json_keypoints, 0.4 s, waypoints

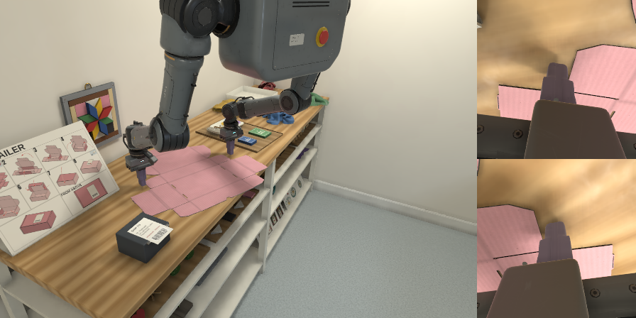R 472 -235 866, 0 0 -100, -1 -100 0, 0. L 473 220 866, 0 0 -100, 0 -100 0, 0. Base. Camera -616 671 1586, 66 -58 -47, -65 -76 3
{"right": {"points": [472.2, -235.4, 985.9, 471.9, -225.1, 865.9, 471.7, -245.1, 865.9]}, "left": {"points": [473.0, 219.5, 985.8, 472.9, 209.8, 865.8, 472.9, 229.8, 865.8]}, "base": [0.0, 0.0, 0.000]}

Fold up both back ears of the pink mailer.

{"right": {"points": [470.8, -233.2, 972.0, 471.5, -222.9, 852.0, 471.4, -244.0, 852.0]}, "left": {"points": [473.1, 219.4, 972.5, 473.1, 204.6, 852.5, 473.1, 234.6, 852.5]}, "base": [-0.5, 0.4, 0.000]}
